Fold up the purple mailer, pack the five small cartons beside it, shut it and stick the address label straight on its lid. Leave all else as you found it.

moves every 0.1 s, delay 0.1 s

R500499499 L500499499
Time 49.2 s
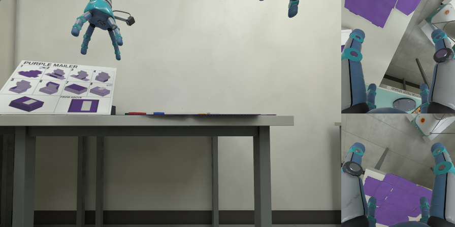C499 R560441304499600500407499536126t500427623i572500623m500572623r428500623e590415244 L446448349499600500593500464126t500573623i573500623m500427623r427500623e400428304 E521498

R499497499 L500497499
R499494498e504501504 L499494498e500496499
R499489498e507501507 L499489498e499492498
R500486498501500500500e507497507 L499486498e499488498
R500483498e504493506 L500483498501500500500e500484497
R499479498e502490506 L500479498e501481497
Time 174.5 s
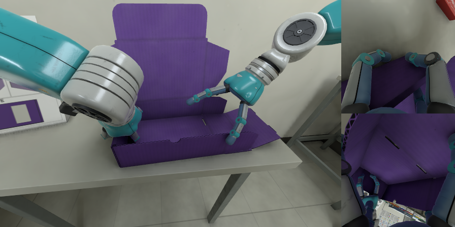C538 R526554317441581492509497400126t500411611i590500612m500585615r419500619e612474293 L467562314477581555435446553036t500525623i524500623m500475623r476500623e414490288 E494538

Rt500500501i495500503m500495503r510500504 L502511501504496494500i496500500m500505500r505500500e499509497
Rt500503502i493500505m500493504r513500505 L502508501504496493500t500496500i496500500m500505500r505500500e495507497
R500507498499500502500t500503502i496500503m500495503r507500503 L501506501504496494500i496500500m500505500r505500500
R500506499500499495500t500499500i499500500m500499500r495500498 L501505501504497497500t500496500i496500500m500505500r505500500
R500505499501498488500t500499500i501500500m500501500r491500497e480483513 Lt500496500i495500500m500505500r505500500
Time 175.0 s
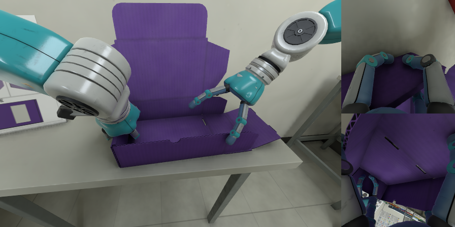C538 R527555316443582492509497400126t500410611i588500613m500585615r429500623e612473293 L468563314486585552426456552023t500519623i518500623m500482623r483500623e409489287 E494538

R501503500502498485500t500499499i504500498m500502499r491500496e474477515 Lt500500501i495500500m500505500r505500500
R501502501503497483500t500502501i501500499m500499501r496500498 Lt500501500i495500500m500505500r505500500
R501500502503497482500t500501500i501500499m500499500r497500498 Li500500499m500500499r506500500
R501499502503497482500t500495496i507500495m500507496r492500495 Lt500497499i496500498m500504498r503500498
R501498502503497482500t500492494m500511492r483500488 Lt500493498i491500496m500508496r507500496
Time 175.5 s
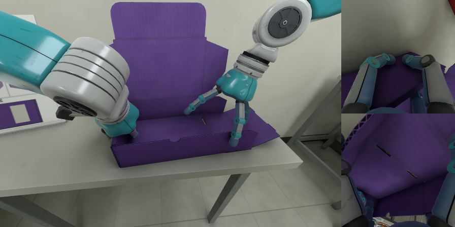C539 R528556317470595494511498401126t500407609i590500612m500587614r419500619e599462299 L468562314486584552426456551019t500519623i516500624m500486624r488500624e408490287 E494538

R503498502503497481500t500492493r485500489 Lt500490496i486500493m500513494r511500493
R507498503504498481500t500495496m500504497 Lt500489495i485500493m500512494
R511499503504498481500t500496496r497500497e469487506
R514499503503499481500
R517499504503499481500
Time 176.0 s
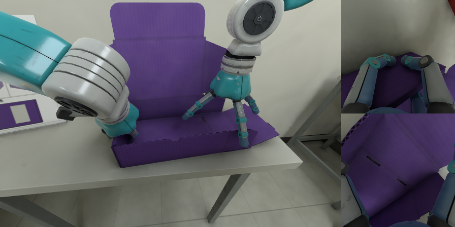C539 R533556317502600498514498401126t500399604i597500607m500597607r403500608e585456303 L468563314486584552426456551014t500516623i514500623m500489622r490500622e409490287 E494538

R524500504503500482500t500499499
R526500504503500485500t500503502
R516500502t500504502
R505500501
hold
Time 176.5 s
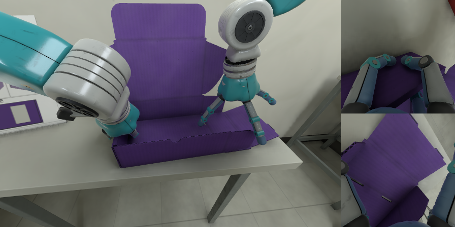C539 R543557319525597502513498401126t500403606i597500607m500597607r403500607e578454304 L468563314486584552426456551014t500516623i514500623m500489622r490500622e409490287 E494538

Li486501493m501510495r510501495
Li486501493m501510495r510501495
Li486501493m501510495r510501495
R500500499 Li486501493m501510495r510501495
Li486501493m502510495r510501494
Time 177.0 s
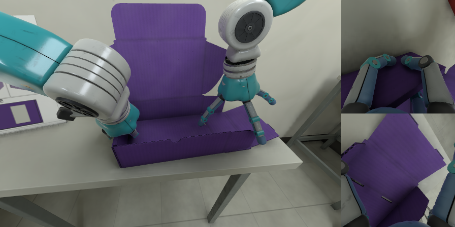C539 R543557319525597502513499401126t500404606i597500607m500597607r403500607e578454304 L468563314486584552426456551014t500516623i514500623m500488622r490500623e409490287 E494538

Li486502493m502510495r510502494
Li486502493m502510495r510502494
Li486502493m502510495r510502495
Rt500502502i498500501r502500501 Li486502492m502510495r510502494
R499499502500499499500i498500502m500499501r502500502 L500506500503499501500i486502492m502510495r510502494
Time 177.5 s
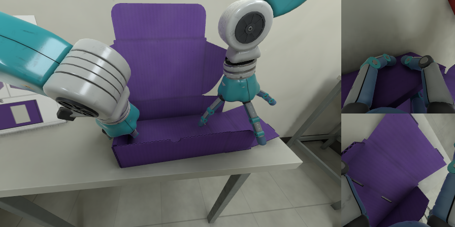C539 R543557319525597502513498401126t500404607i597500607m500597607r403500607e578454304 L468563314486584552426456551014t500516623i514500623m500488622r490500622e409490287 E494538

R497499504500498499500i499500501m500501500r501500501 L501507499503497501500i486502492m502510495r510502494
R497498503500498500500t500504503i496500502m500496502r504500502 Lt500491496i487500494m500512494r511500494
R498498501t500504504i495500503m500495503r504500503
R498497500t500504504i495500503m500495503r505500503
R498497500t500499500i499500501m500507493r501500501
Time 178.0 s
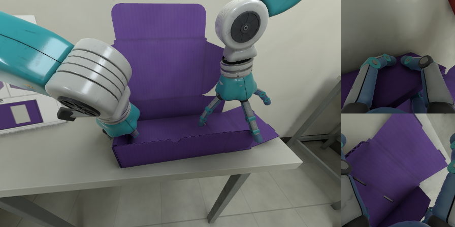C539 R541557320526597502516498401126t500409611i591500611m500592612r408500611e577454305 L468563314485584551425457550014t500516623i514500623m500489622r490500622e409490287 E494538

R498497500t500502501i495500503m500509492r505500503
R498497500t500503501i493500504m500506494r506500504
R498497500t500507504i490500506m500500499r510500506
R498497500t500500501i500500501m500504495r501500501
R498497500t500507505i498500502m500496502r504500503
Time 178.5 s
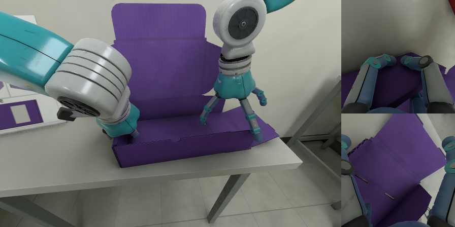C539 R540555320526597502516498401126t500414614i583500616m500596608r416500616e576453304 L468563314485585551425457550014t500516623i514500623m500489622r490500622e409490287 E494538

R498497499t500505504i497500503m500487509r504500503
R497498499t500506504i494500504m500487509
R497498499t500506503i494500503m500488508r505500503
R497497500t500498499i493500504m500488508r505500503
R496497499t500497498m500499500r505500503
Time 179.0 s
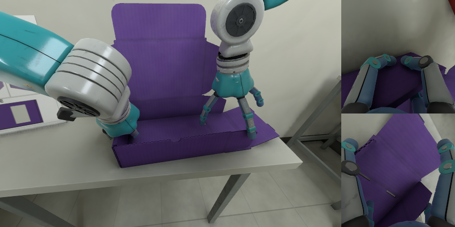C539 R539554320526597503515498401126t500420619i579500620m500583617r421500619e575453304 L468563314485585551425457550014t500516623i514500623m500489622r490500622e409490287 E494538

R495498499m500502498r505500503
R495499499i495500502r505500502
R496499500i494500501r506500501e493498500
R496499499r505500501e494498500
R495499499i495500500m500501499r506500500
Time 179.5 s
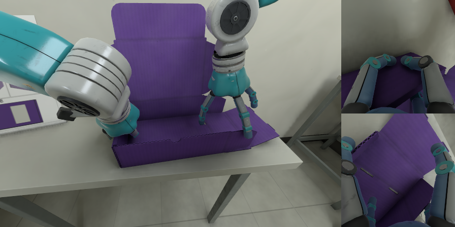C539 R536554319526597503516498401126t500417617i570500623m500584616r429500623e573452305 L468563314485585551425457550014t500516623i514500623m500489622r490500622e409490287 E494538

R494499499t500503502i498500501r502500501
R494499499t500507504i494500502m500495503r506500502
R493499499t500510505i488500503m500489506r511500503
R493499499t500510504i485500503m500486507r515500503
R492500498
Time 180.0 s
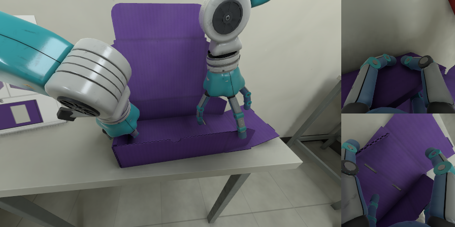C539 R533554319526597502515498401126t500422620i561500625m500581618r439500625e571453305 L468563314485585551425457550014t500516623i514500623m500489622r490500622e409490287 E494538

R493500498t500509504i490500500m500487506r510500500
Rt500511505i490500498m500485506r510500498
Rt500511505m500486506r508500498
Rt500513503i492500498m500484506r508500498
Rt500515501i492500498m500482505r508500498
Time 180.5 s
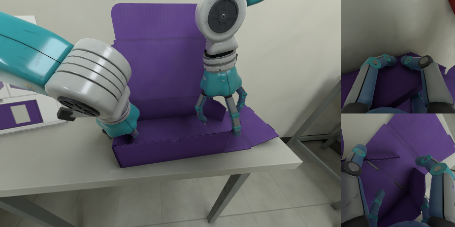C539 R531553319526597503515499401126t500431624i545500625m500572622r455500625e569453305 L468563314485584551425457550014t500516623i514500623m500489623r490500622e409490287 E494538

R497502499t500515500i491500498m500481503r508500498
R491502498t500514500i491500498m500480502r509500498
R486501498t500513499i492500498m500481500r509500498
R483501497t500509499i505500500m500487499r495500500
R480501497i508500501r492500501
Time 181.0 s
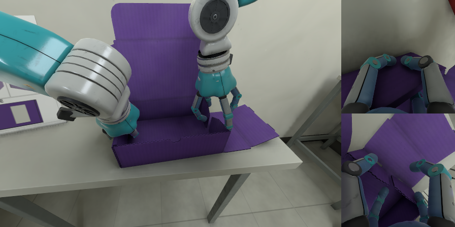C539 R528553318526597502516498401088t500451624i533500622m500552625r467500622e567454305 L468563314485584551425457550014t500516623i514500623m500489622r490500622e409490287 E494538

R477501496t500500499i511500501m500498499r488500501
R475500495t500497500i511500501m500503499r489500501e477505499
R475500495t500496500i510500500m500505499r490500500e477503498
R481494497t500496500m500505499
R496480500t500496500m500505499
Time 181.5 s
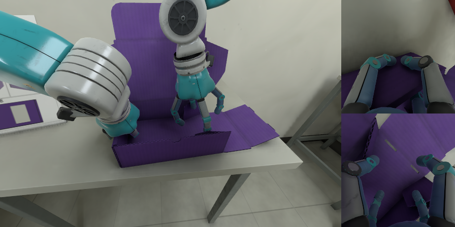C539 R516554316526597502516498401084t500451623i548500623m500548624r452500623e558456305 L468563314486585551425457550014t500516623i514500623m500489623r490500622e409490287 E494538

R513472503501503501500t500498500i501500500m500503499r499500500
R524477505501509503500
R529487505501514505500t500501500i499500500m500499500r501500500
R531493506501517506500t500502500e534491498
R530496506501517506500i498500500m500497501r502500500e533492496
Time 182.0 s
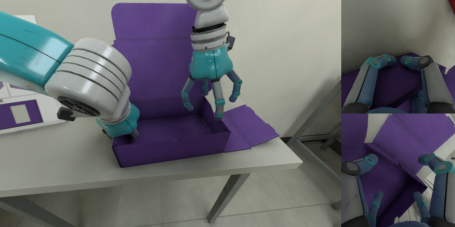C539 R525544318521598501501500400088t500449623i550500623m500551623r450500623e567448304 L468563314485585551425457550014t500516623i514500623m500489623r490500622e409490287 E494538

R529496506501517505500t500506500i492500500m500491500r508500500
R530497506501517505500t500499500i499500500m500498500r501500500
R530496506501517506500t500504500i493500500m500493500r506500500
R529497505501517506500t500501500i501500500m500501500r499500500
R530497506501517506500t500501500e532496489
